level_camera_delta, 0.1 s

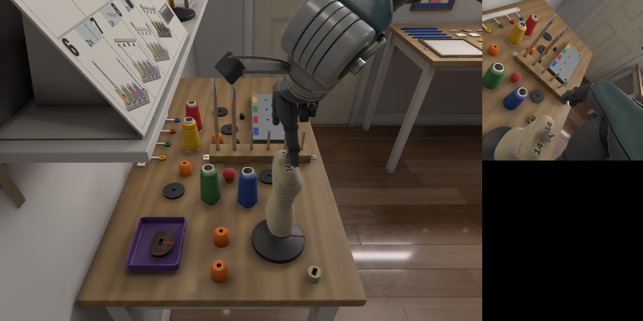R 76 300 427, 7 100 1, -8 -1 100, 96, tips 15 -12 123, 24 105 124, 6 106 126, -10 40 66, -21 39 60. Base. Camera 591, 0 63 77, 100 1 0

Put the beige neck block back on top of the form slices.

R501494500500500500500t500500500i500500500m500499500r500500500l501500499 B500500500
